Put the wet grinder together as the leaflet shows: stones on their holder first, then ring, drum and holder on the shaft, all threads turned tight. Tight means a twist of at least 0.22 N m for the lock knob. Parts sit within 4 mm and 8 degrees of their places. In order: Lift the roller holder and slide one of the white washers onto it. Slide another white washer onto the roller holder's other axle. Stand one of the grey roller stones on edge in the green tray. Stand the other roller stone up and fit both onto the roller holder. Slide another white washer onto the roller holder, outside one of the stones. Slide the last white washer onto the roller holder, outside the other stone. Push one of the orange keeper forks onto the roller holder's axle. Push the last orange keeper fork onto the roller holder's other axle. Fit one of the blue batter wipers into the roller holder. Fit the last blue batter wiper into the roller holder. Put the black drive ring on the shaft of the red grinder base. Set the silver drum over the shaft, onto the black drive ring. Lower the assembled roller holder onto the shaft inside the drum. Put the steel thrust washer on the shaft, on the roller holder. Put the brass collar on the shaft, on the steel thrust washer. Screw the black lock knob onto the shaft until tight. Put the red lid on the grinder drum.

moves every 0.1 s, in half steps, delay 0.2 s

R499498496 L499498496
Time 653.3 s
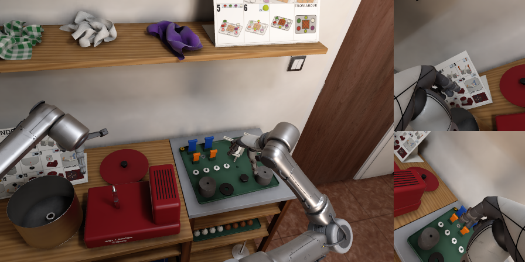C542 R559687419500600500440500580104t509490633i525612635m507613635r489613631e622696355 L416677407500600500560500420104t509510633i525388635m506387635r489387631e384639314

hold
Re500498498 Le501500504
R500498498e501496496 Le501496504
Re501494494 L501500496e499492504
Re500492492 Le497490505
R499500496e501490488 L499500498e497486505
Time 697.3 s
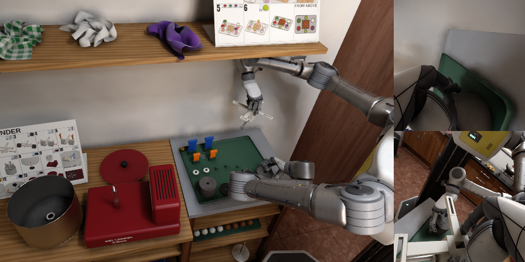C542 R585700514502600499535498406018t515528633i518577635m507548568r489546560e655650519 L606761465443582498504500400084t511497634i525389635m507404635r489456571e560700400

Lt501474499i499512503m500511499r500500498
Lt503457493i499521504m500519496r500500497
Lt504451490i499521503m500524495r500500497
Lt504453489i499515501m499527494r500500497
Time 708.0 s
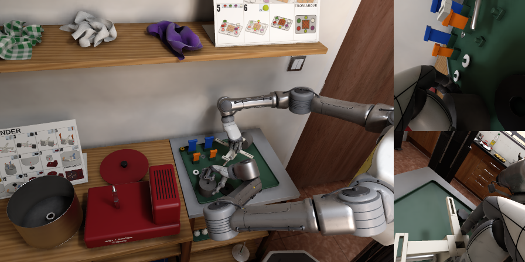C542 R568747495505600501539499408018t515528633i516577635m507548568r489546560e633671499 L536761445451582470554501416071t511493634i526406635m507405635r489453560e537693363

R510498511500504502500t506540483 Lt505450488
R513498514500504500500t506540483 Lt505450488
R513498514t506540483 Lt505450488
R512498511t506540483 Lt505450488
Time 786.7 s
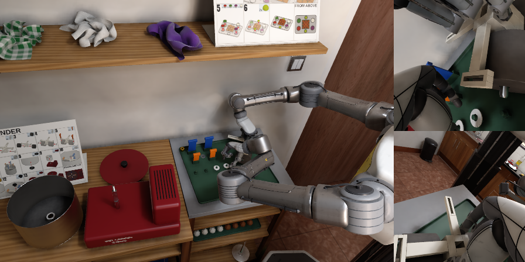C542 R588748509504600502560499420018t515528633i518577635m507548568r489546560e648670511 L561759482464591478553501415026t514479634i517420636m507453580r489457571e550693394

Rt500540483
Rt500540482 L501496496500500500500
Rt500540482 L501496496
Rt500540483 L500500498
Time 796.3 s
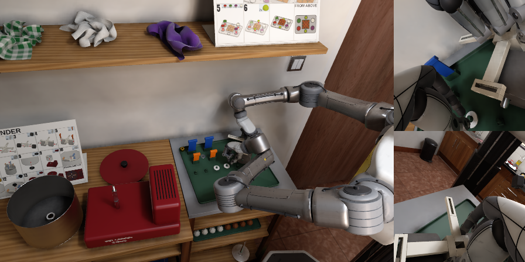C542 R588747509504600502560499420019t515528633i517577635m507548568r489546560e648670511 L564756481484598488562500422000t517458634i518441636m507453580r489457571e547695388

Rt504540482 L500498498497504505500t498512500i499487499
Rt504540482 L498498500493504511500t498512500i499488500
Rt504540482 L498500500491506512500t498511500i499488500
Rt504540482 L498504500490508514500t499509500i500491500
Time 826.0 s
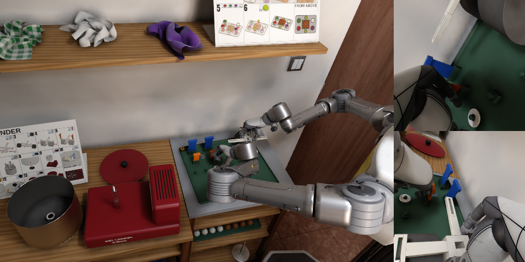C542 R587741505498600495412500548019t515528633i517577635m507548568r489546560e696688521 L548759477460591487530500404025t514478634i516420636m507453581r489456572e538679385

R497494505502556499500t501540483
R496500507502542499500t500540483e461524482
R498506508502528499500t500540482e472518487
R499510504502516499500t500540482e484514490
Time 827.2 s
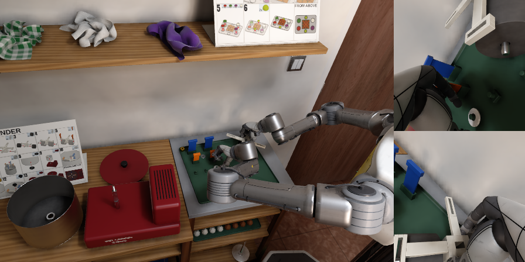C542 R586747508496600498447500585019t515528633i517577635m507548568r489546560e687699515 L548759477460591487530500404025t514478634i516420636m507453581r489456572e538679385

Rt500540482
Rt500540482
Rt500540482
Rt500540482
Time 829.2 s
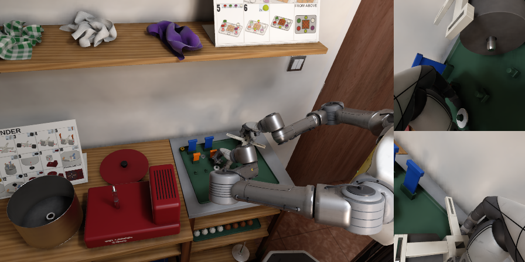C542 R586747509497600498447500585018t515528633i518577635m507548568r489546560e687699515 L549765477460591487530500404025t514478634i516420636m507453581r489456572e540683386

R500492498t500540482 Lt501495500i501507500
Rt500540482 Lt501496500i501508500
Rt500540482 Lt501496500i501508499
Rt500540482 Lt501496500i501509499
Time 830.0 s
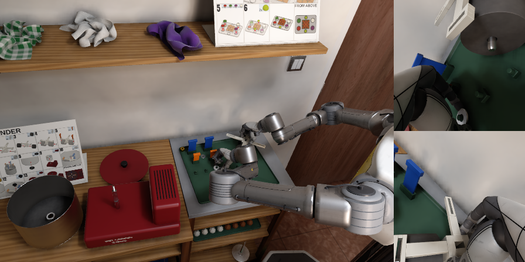C542 R586747509497600498447500585018t515528633i518577635m507548568r489546560e687699514 L549765478460591487530500404013t515470634i516429636m507453580r489456571e540683386

Rt500540482 Lt501484495i502516495m500500497r500500497
Rt500540482i505457480 Lt501484495i503518494m500500497r500500497
Rt500540482 Lt501482494i503520493m500500497r500500497
Rt500540482 Lt501482495m500500497r500500497
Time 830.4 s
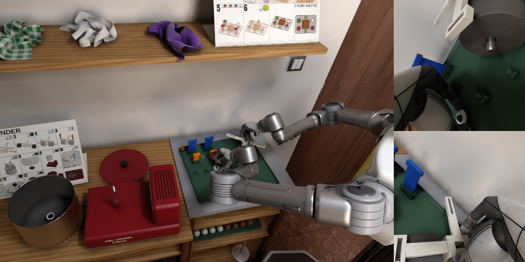C542 R586747509497600498447500585018t515528633i518577635m507548568r489546560e687699514 L550765478460591487530500404010t516468634i516430635m507453576r489456567e540683386

Rt500540483 Lt501482495i503520494m500500497r500499497
Rt501540483i505457481 L499496496t501482495m500500497r500499497
Rt501540483 L501492496t501482494m500500497r500499497
Rt501540482 L500488498t501482494m500500497r500499498
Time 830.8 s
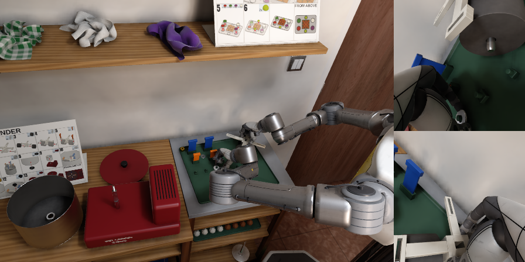C542 R586747509497600498447500585018t515528633i518577635m507548568r489546560e687699514 L550765478460591487529500404010t516468634i516430635m507453572r489455563e540683386

Rt501540482 L500482498t501482494m500499497
Rt501540482 L501480496t501482494r500499499
Rt501540482 L501482496t500489497i502514496
Rt501540482 L500486498t499500501i500502500
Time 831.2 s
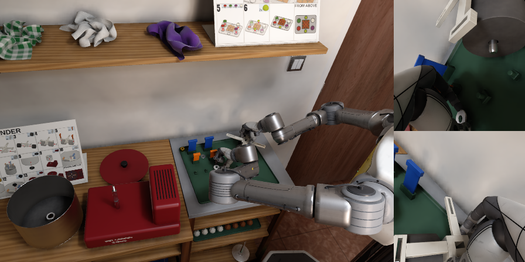C542 R586747509497600498447500585018t515528633i517577635m507548568r489546560e687699515 L550763477460591487530500404000t517459631i518441633m507452568r489454561e539682386

Rt501540482 L500490498t499504502i500499501m500500501r500500501
Rt501540483 Lt498510503i498491503m500501505r500501504
Rt501540482 L502496499t499505503i499495503m499501512r500503511
Rt501540482 Lt500501502i500499502m499501511
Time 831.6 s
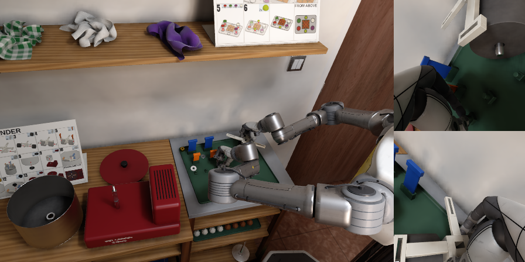C542 R586747509497600498447500585018t515528633i517577635m507548568r489546560e687699515 L549761477460591487530500405000t517459632i518442633m507452568r489454561e539681386

R500488498t501540482 L501498496t500496501
Rt501540482 Lt501494500i501506500
Rt501540483 Lt501494500i500505500
Rt501540482 Lt501494500i500505500
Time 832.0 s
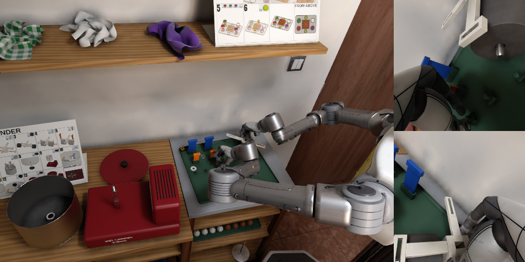C542 R586747509497600498447500585019t515528633i517577635m507548568r489546560e687699515 L549761477460591487530500404000t517461635i518440636m506453580r489457571e539681386

R503488497t501540483 Lt501495500
Rt501540483 Lt501493497i502509497m500500499r500500499
Rt501540483 L500494498t501489496i502513496m500500496r500500497
Rt501540483 L500486498t500496499i500504499
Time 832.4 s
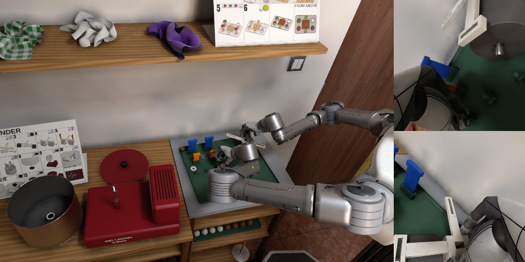C542 R586747509497600498447500585019t515528633i517577635m507548568r489546560e687699515 L550761477460591487530500404000t517457635i518444636m506453580r489457571e539681386

Rt501540483 L501474496i499500500r500499497
Rt501540483 L501456496t501494498i501503499r500499499
Rt501540483 L501444496t501494498
Rt501540483 L503438497e489460503
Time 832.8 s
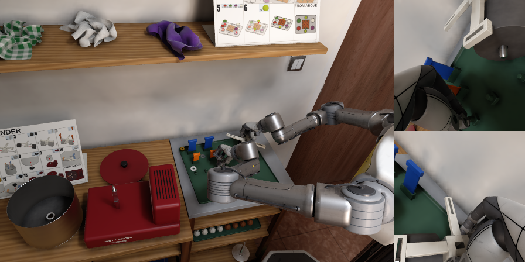C542 R586747509497600498447500585019t515528633i517577635m507548568r489546560e687699515 L549757477460591487530500404000t517457635i518444636m506453576r489456568e538678386

Rt501540483 L503444497m500500499r500500499
Rt501540483 L500456498m500500498r500500498
Rt501540483 L501474496
Rt501540483 L501486496
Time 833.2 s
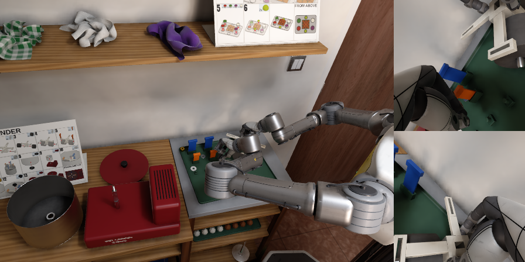C542 R586747509497600498447500585019t515528633i517577635m507548568r489546560e687698514 L550745477460591487530500404000t517456635i518444636m506453575r489456567e535671385

Rt501540483
Rt501540483
Rt501540483
Rt501540483 Lt501496498i500503499
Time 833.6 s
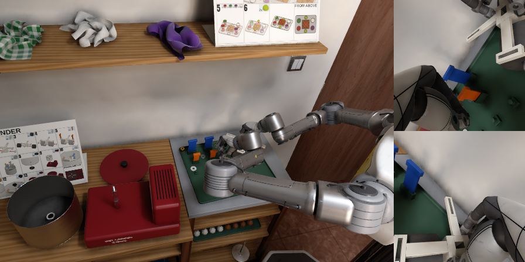C542 R586747509497600498447500585019t515528633i517577635m507548568r489546560e687698515 L549743477460591487530500404000t517456635i518444636m506453574r489456566e535670385

Rt501540483 Lt499505501i499492502
Rt501540483 Lt496521502i498473503m500500502r500500501
Rt501540483 Lt494539502i498452500m500500504r500500503
Rt501540483 Lt493546498i500453496m500500505r500501505
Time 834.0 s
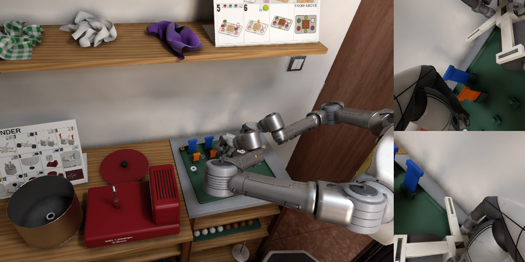C542 R586747509497600498447500585019t515528633i517577635m507548568r489546560e687698514 L549743477460591487530500404002t516462635i517434638m506453575r489456566e535670385

Rt501540483 Lt495534497i500467495m500500502
Rt501540483 Lt497519496m500500502
Rt501540483 Lt499508498r500500501
Rt501540483
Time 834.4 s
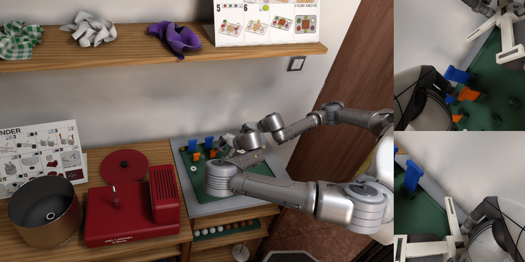C542 R586747509497600498447500585019t515528633i517577635m507548568r489546560e687698514 L549743477460591487530500404068t509506634i517390635m506453579r489457571e535670385

Rt501540483 L500494498t501496500i500502500
Rt501540483 L500488498t501491501i499506501
Rt501540483 L499480496t502489501i500508501
Rt501540483 L493470494t502490500i500510501
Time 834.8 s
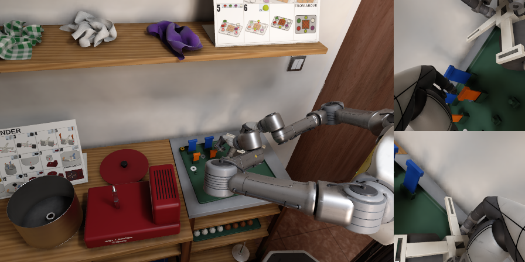C542 R586747509497600498447500585019t515528633i517577635m507548568r489546560e687698514 L549743478460591487530500404067t509506634i516390635m507453580r489457571e535669385

Rt501540483 L487464495500498498500t502490499i500510500
Rt501540483 L481468495501494496500t502489495i500511498
Rt501540483 L477476494503488495500t503489492i500510495e495484497
Rt501540483 L471484493504482493500t503490490i500510492
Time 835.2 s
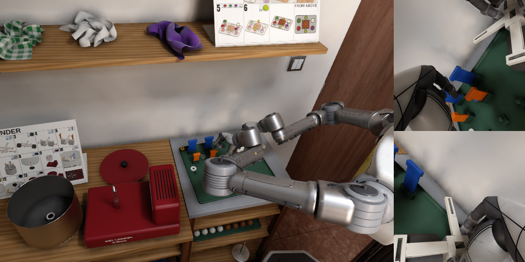C542 R586747509497600498447500585019t515528633i517577635m507548568r489546560e687698514 L547737477461591487531499405050t511494633i516402635m507453580r489457571e533666383

Rt501540483 L469492492505476489500t502490492i500510490
Rt501540483 L469500492507472487500t502491496i500510493
Rt501540483 L469504492509470488500t501496500i500501500
Rt501540483 L469506492509470490500t499501502i500502501m500500499r500500499
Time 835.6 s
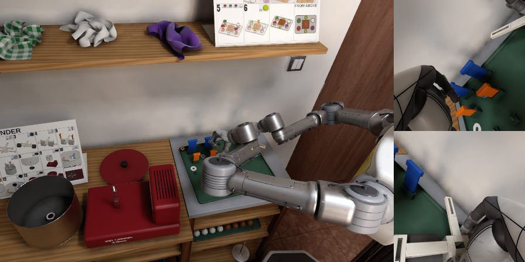C542 R586747509497600498447500585019t515528633i517577635m507548568r489546560e687699515 L541735476469594485544500410029t515480623i516416625m507453580r489457571e532665381

Rt501540483 L471508491509470490500t498507503i500502499m500500501r500499500
Rt501540483 L471512493511470490500t499503499i500502498r500500501
Rt501540483 L471516491513470491500t500498498i500501499m500500501r500500501e503520495
Rt501540483 L471516491513470491500i501503500
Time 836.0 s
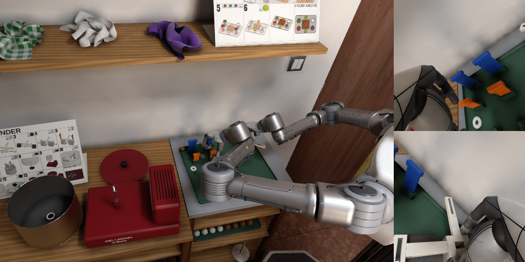C542 R586747509497600498447500585019t515528633i517577635m507548568r489546560e687699515 L534738475483597486566501425029t514482625i517420624m506453580r489456571e532670379

Rt501540483 L471518491513470491500t501496499
Rt501540483 L471524491513472491500
Rt501540483 L471526491512472493500
Rt501540483 L471530491512474495500i500502499r500500499
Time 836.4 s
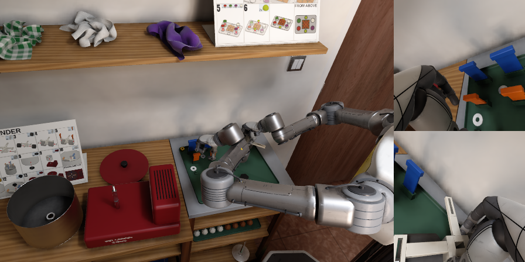C542 R586747509497600498447500585019t515528633i517577635m507548568r489546560e687698514 L528743474493599492581501441023t515478622i518423624m506453581r489457572e533674377

Rt501540483 L471534491512476495500t500494499i500507498m500500497r500500497
Rt501540483 L475542492509482496500t500499500i499500500m500500499r500500499
Rt501540483 L477548492506488500500t500499500r500500501e512530503
Rt501540483 L481548493504494501500m500500502e513526507
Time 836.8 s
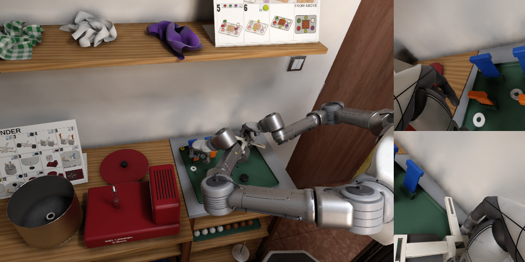C542 R586747509497600498447500585019t515528633i517577635m507548568r489546560e687698515 L522750473498600498589501455018t516475622i518427623m507453579r489456570e535681375

Rt501540483 L487546495502496500500r500500501e515526508
Rt501540483 L495536497e513522507
Rt501540483 L499522496502500500500
Rt501540483 L499508496
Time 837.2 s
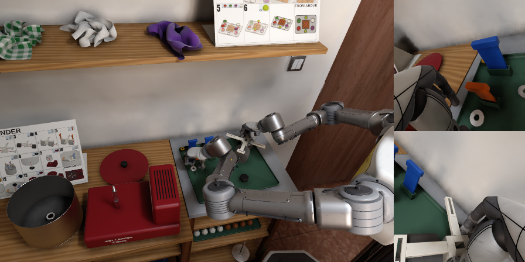C542 R586747509497600498447500585019t515528633i517577635m507548568r489546560e687699515 L518760473498600500591501459020t515475622i517424624m507453580r489457571e537686376

Rt501540483
Rt501540483
Rt501540483
Rt501540483 L503498497
